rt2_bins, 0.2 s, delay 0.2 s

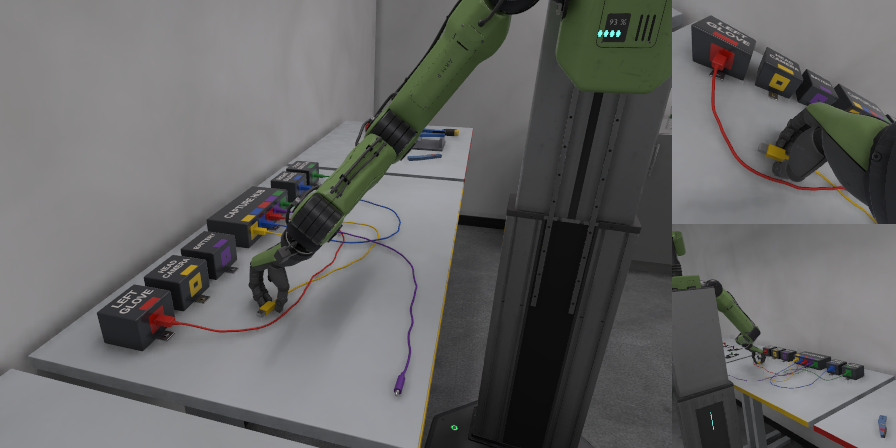R 339 -517 15, 3 -1 -100, -28 -96 0, 20, tips 15 28 124, 24 63 125, 6 63 125, -10 41 66. Base. Camera 984 -109 517, -84 -35 -41, -39 92 -1

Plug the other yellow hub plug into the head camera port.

0 129 128 127 128 127 127 255 129 130 128 128 126 128 128 126 128 128 128 128 128 128 128
